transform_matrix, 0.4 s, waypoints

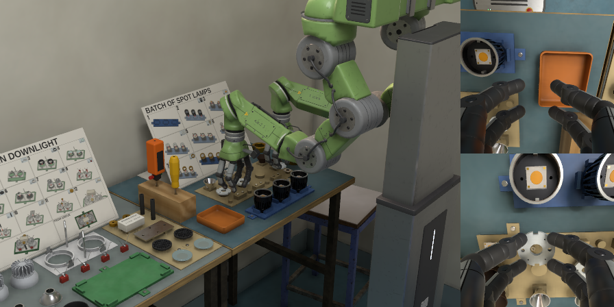R 434 -94 86, 1 0 -100, 1 100 0, 22, tips 19 -19 146, 18 20 147, -18 20 147, -18 -22 147. L 390 186 116, 0 0 -100, 0 100 0, 29, tips 18 23 147, 18 -23 147, -18 -23 147, -18 23 147. Base. Camera -807 1560 995, 61 -69 -39, -75 -66 0
right matrix: -1.000 0.007 0.012 0.434 0.007 1.000 0.002 -0.094 -0.012 0.002 -1.000 0.086; gripper: 0.022; thumb: 0.019 -0.019 0.146; index: 0.018 0.020 0.147; middle: -0.018 0.020 0.147; ring: -0.018 -0.022 0.147
left matrix: -1.000 -0.003 -0.001 0.390 -0.003 1.000 -0.002 0.186 0.001 -0.002 -1.000 0.116; gripper: 0.029; thumb: 0.018 0.023 0.147; index: 0.018 -0.023 0.147; middle: -0.018 -0.023 0.147; ring: -0.018 0.023 0.147
base: 0.000 0.000 0.000

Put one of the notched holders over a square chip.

right matrix: -1.000 0.012 -0.010 0.354 0.012 1.000 0.000 -0.093 0.010 0.000 -1.000 0.109; gripper: 0.007; thumb: 0.019 -0.014 0.144; index: 0.018 0.010 0.143; middle: -0.018 0.010 0.143; ring: -0.018 -0.010 0.143
left matrix: -1.000 -0.003 0.000 0.391 -0.003 1.000 -0.001 0.186 0.000 -0.001 -1.000 0.116; thumb: 0.018 0.022 0.146
